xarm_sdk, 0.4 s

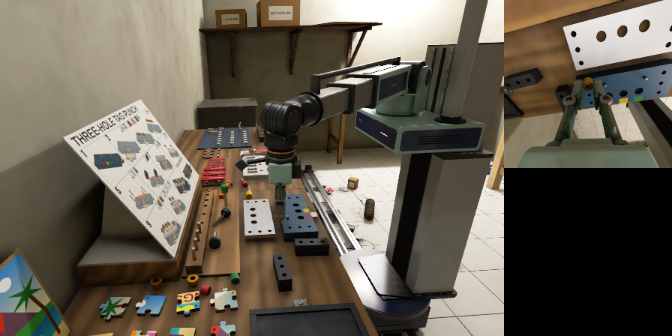R 559 457 77, 1 0 -100, -17 -98 0, 16. Base. Camera 648 1079 443, -3 -93 -37, -100 5 -3
arm.set_servo_cartesian([559.0, 457.2, 77.2, -179.7, -0.3, -10.0])
arm.set_gripper_position(145)
base.move(0.0, 0.0, 0.0)

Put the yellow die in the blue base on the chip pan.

arm.set_servo_cartesian([499.7, 389.8, 66.0, -179.9, -0.3, -10.0])
arm.set_gripper_position(85)
base.move(0.0, 0.2, 0.0)
